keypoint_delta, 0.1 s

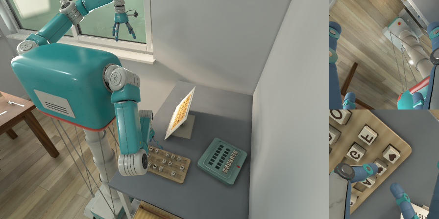R -102 814 653, -1 100 0, 48 1 88, 28, tips 0 -20 123, 95 0 110, 0 21 124, -93 0 111. L -246 326 1072, 0 100 0, 92 0 -39, 126, tips 0 73 123, 73 0 123, 0 -73 123, -73 0 123. Base. Camera 894, 0 65 76, 100 0 0

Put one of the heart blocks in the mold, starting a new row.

R485519505501499494496499506t500500500i502500498m500500500r498500498 L500500500 B500500500
